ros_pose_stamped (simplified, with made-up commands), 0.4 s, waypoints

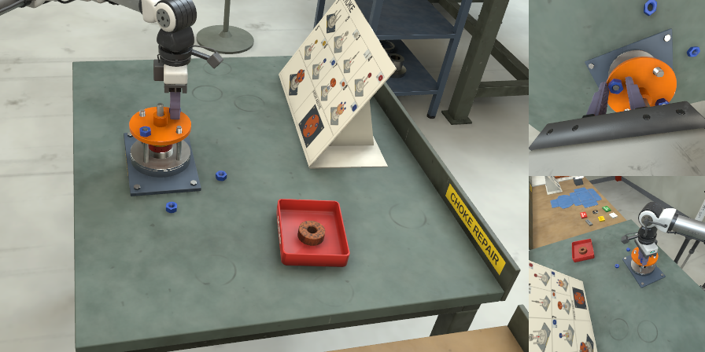R 717 -101 121, 0 0 -100, -32 -95 0, 31. Base. Camera 323 -1219 896, 39 68 -62, 90 -43 10
pose: {position: {x: 0.7168, y: -0.1007, z: 0.1210}, orientation: {x: 0.987, y: -0.160, z: 0.000, w: 0.002}}
gripper: {position: 0.0313}
base: {forward: 0.0000, left: 0.0000, turn_left: 0.000}

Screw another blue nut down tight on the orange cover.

pose: {position: {x: 0.7169, y: -0.1006, z: 0.1210}, orientation: {x: 0.949, y: 0.315, z: 0.001, w: 0.001}}
